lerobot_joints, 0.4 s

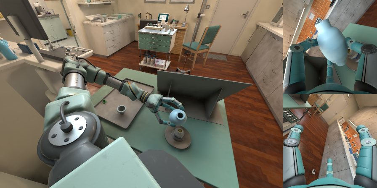R joints -2 126 -81 117 36 103 46, 295 -500 235, 90 43 -7, 42 -83 37, 142, tips 0 -82 147, 71 41 147, -71 41 147. L joints 89 81 -120 125 8 32 107, 391 187 155, 33 -93 -14, -88 -25 -40, 71, tips 0 50 146, 34 -18 146, -35 -20 146. Torso joints 305. Base. Head 50 42. Camera 77 64 547, 48 57 -67, 77 -64 0
{"right_j1.pos": -2.3, "right_j2.pos": 126.2, "right_j3.pos": -81.5, "right_j4.pos": 117.1, "right_j5.pos": 36.5, "right_j6.pos": 102.6, "right_j7.pos": 46.5, "right_grip.pos": 100, "right_thumb_x.pos": 0.0, "right_thumb_y.pos": -81.8, "right_thumb_z.pos": 146.7, "right_index_x.pos": 70.7, "right_index_y.pos": 40.8, "right_index_z.pos": 146.7, "right_middle_x.pos": -70.7, "right_middle_y.pos": 40.8, "right_middle_z.pos": 146.7, "left_j1.pos": 89.1, "left_j2.pos": 80.7, "left_j3.pos": -119.8, "left_j4.pos": 124.5, "left_j5.pos": 7.5, "left_j6.pos": 31.9, "left_j7.pos": 106.9, "left_grip.pos": 50, "left_thumb_x.pos": 0.0, "left_thumb_y.pos": 50.3, "left_thumb_z.pos": 146.4, "left_index_x.pos": 34.4, "left_index_y.pos": -18.3, "left_index_z.pos": 145.5, "left_middle_x.pos": -35.4, "left_middle_y.pos": -20.2, "left_middle_z.pos": 145.8, "t1.pos": 305.2, "forward.pos": 0.0, "left.pos": 0.0, "turn_left.pos": 0.0, "pan.pos": 49.9, "tilt.pos": 42.0}

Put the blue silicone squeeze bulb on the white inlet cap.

{"right_j1.pos": -2.2, "right_j2.pos": 126.2, "right_j3.pos": -81.6, "right_j4.pos": 117.1, "right_j5.pos": 36.4, "right_j6.pos": 102.6, "right_j7.pos": 46.4, "right_grip.pos": 100, "right_thumb_x.pos": 0.0, "right_thumb_y.pos": -81.8, "right_thumb_z.pos": 146.7, "right_index_x.pos": 70.7, "right_index_y.pos": 40.8, "right_index_z.pos": 146.8, "right_middle_x.pos": -70.7, "right_middle_y.pos": 40.8, "right_middle_z.pos": 146.8, "left_j1.pos": 81.8, "left_j2.pos": 74.5, "left_j3.pos": -118.3, "left_j4.pos": 123.1, "left_j5.pos": 25.3, "left_j6.pos": 36.6, "left_j7.pos": 112.6, "left_grip.pos": 39, "left_thumb_x.pos": 0.0, "left_thumb_y.pos": 28.7, "left_thumb_z.pos": 142.6, "left_index_x.pos": 30.9, "left_index_y.pos": -5.9, "left_index_z.pos": 142.8, "left_middle_x.pos": -27.7, "left_middle_y.pos": -4.4, "left_middle_z.pos": 142.0, "t1.pos": 305.2, "forward.pos": 0.0, "left.pos": 0.0, "turn_left.pos": 0.0, "pan.pos": 49.9, "tilt.pos": 42.0}
